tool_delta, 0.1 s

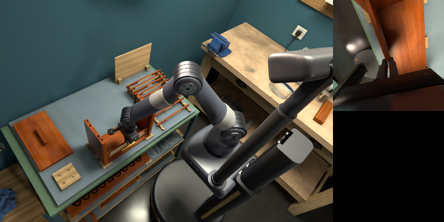R -24 1043 560, 0 100 0, -67 0 74, 8. Base. Camera 1146, 14 79 59, 99 -17 0

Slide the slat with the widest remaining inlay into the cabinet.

R500500506500500500492 B500500500
